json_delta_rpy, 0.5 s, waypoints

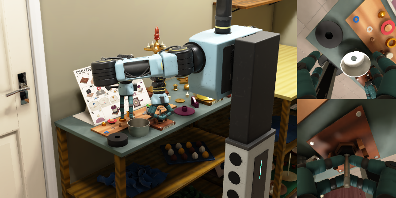R 363 13 27, -21 12 -97, -50 -87 0, 5, tips 19 -10 109, 19 11 109, -19 5 107, -19 -5 107. L 403 200 129, 1 0 -100, 74 -68 0, 101, tips 18 59 131, 19 -59 131, -19 -59 131, -19 59 131. Base. Camera -919 1446 887, 64 -67 -36, -73 -69 -1

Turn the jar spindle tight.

{"right": {"position": {"x": 5.9, "y": 5.8, "z": -2.4}, "rotation": {"roll": 0.1, "pitch": 0.3, "yaw": -23.1}, "grip": 0.00, "thumb": {"thumb_x": 0.0, "thumb_y": 11.6, "thumb_z": -9.0}, "index": {"index_x": 0.0, "index_y": -16.0, "index_z": -12.8}, "middle": {"middle_x": 0.0, "middle_y": -11.7, "middle_z": -10.5}, "ring": {"ring_x": 0.0, "ring_y": 11.0, "ring_z": -9.0}}, "left": {"position": {"x": 0.3, "y": 0.0, "z": -0.1}, "thumb": {"thumb_x": 0.1, "thumb_y": 0.2, "thumb_z": -0.1}, "index": {"index_x": 0.0, "index_y": -0.4, "index_z": -0.1}, "middle": {"middle_x": 0.0, "middle_y": 0.5, "middle_z": -0.1}, "ring": {"ring_x": 0.0, "ring_y": -0.5, "ring_z": -0.1}}}
